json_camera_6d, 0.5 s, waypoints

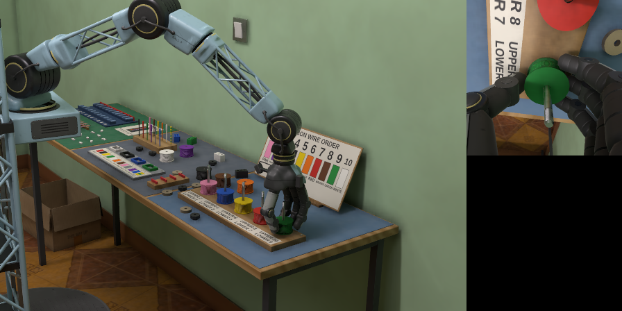R 139 185 1935, 1 95 31, 73 -22 65, 47, tips 0 -33 176, 30 26 177, 0 37 179, -30 26 177. Base. Camera 821, 1 -95 -31
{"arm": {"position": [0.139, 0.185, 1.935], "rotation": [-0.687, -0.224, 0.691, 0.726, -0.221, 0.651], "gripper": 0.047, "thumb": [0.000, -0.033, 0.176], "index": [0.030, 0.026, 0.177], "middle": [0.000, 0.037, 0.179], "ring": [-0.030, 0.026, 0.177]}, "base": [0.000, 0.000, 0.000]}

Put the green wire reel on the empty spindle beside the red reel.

{"arm": {"position": [0.139, 0.191, 1.936], "rotation": [-0.687, -0.221, 0.692, 0.726, -0.217, 0.652], "gripper": 0.045, "thumb": [0.000, -0.034, 0.176], "index": [0.030, 0.025, 0.176], "middle": [0.000, 0.038, 0.178], "ring": [-0.030, 0.026, 0.177]}, "base": [0.000, 0.000, 0.000]}
